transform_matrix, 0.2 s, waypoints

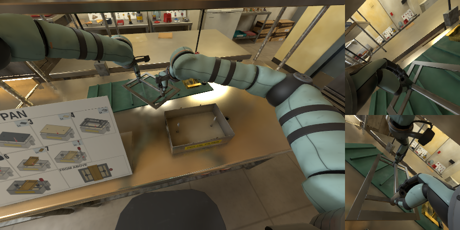R 565 12 1028, 2 19 -98, 95 30 8, 12, tips 13 27 104, 21 51 105, 5 53 105. L 684 134 1029, 11 -12 -99, -96 -27 -8, 13, tips 13 -26 104, 19 -51 105, 5 -52 105. Base. Camera 142 -4 1364, 62 -5 -78, -7 -100 1
right matrix: -0.314 0.949 0.018 0.565 0.933 0.305 0.192 0.012 0.177 0.077 -0.981 1.028; gripper: 0.012; thumb: 0.013 0.027 0.104; index: 0.021 0.051 0.105; middle: 0.005 0.053 0.105
left matrix: 0.257 -0.960 0.113 0.684 -0.955 -0.270 -0.124 0.134 0.149 -0.076 -0.986 1.029; gripper: 0.013; thumb: 0.013 -0.026 0.104; index: 0.019 -0.051 0.105; middle: 0.005 -0.052 0.105
base: 0.000 0.000 0.000

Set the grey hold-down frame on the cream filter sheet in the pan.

right matrix: -0.340 0.940 0.011 0.561 0.923 0.332 0.193 -0.003 0.178 0.076 -0.981 1.046; gripper: 0.000; thumb: 0.016 0.049 0.095; index: 0.018 0.037 0.100; middle: 0.004 0.039 0.099
left matrix: 0.290 -0.950 0.115 0.675 -0.946 -0.303 -0.116 0.123 0.145 -0.076 -0.986 1.047; gripper: 0.001; thumb: 0.016 -0.050 0.093; index: 0.018 -0.039 0.101; middle: 0.004 -0.040 0.099
